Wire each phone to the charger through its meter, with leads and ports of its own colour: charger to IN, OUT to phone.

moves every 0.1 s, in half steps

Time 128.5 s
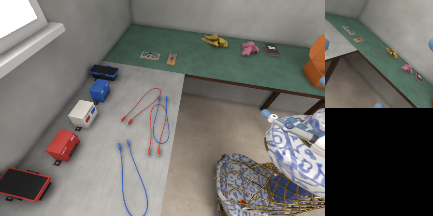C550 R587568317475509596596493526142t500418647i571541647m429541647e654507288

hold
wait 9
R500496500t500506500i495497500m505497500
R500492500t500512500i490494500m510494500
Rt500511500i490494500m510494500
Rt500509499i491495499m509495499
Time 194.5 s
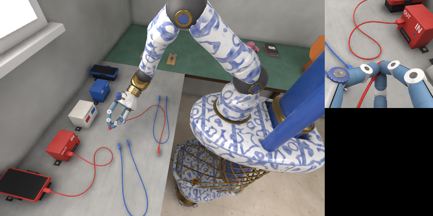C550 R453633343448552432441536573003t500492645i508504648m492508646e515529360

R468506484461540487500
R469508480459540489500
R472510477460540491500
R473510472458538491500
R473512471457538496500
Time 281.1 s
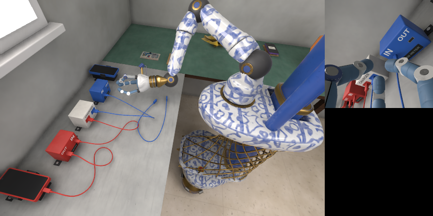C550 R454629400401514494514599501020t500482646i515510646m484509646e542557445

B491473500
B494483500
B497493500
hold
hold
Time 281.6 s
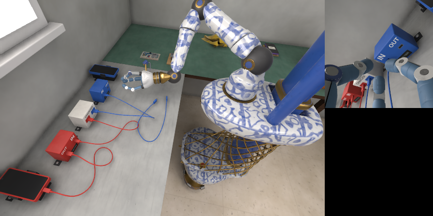C550 R457629405401514494514599501020t500482646i515510646m484509646e546557452

hold
hold
hold
R502498501508500498500t500498500i502500500m499500500
R507494502517500493500
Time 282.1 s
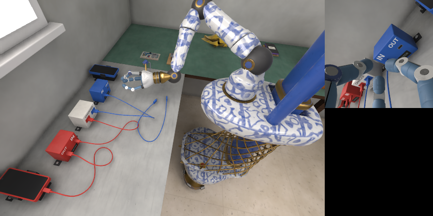C550 R457629406401516495515599505022t500481646i516510646m484509646e546556452

R512488505529502485500
R516486506541504478500
R518484505548506471500
R518484503549508469500
R521486500546510466500
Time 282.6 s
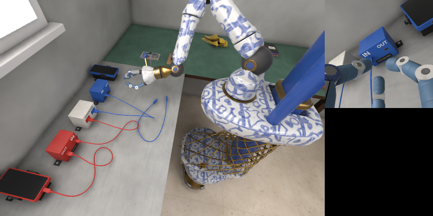C550 R462626407407536509537585539023t500480646i517510646m483509646e545536438

R522490496545514462500
R524494489542520459500
R524496483540524457500
R525500478533526455500
R526504474528530454500
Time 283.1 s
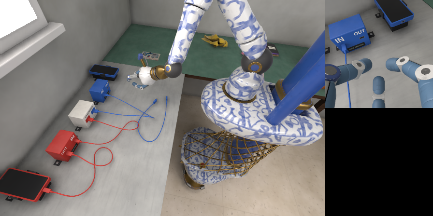C550 R468626405430559540570549552023t500480646i517510646m483509646e544520412

R527508469526532455500
R528512467522534454500
R530516466517536451500
R530518466513538450500e449550469
R530522466511538451500
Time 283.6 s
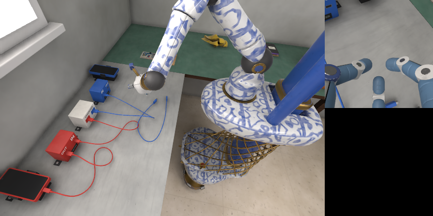C550 R477629398473570566595507531023t500480646i517510646m483509646e535525397

R532526468507538452500
R536530465504540455500
R536536467500542458500
R536540467498540465500
R533540472496536472500
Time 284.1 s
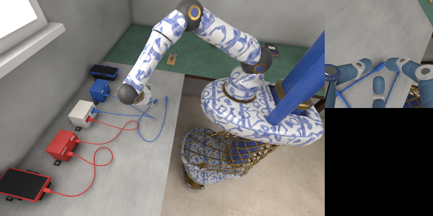C550 R487638389524571567596471496023t500480646i517510646m483509646e522544391

R527530480496528480500
R518520489497518488500
R509508495498508494500
hold
R500500500
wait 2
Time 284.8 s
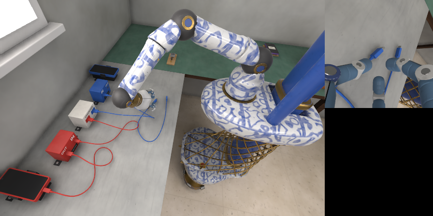C550 R491642386536569562592464486023t500480646i517510646m483509646e519551390

R502502508
R506504515501502502500
R512508526
R515512531500502500500
R515518531500504500500
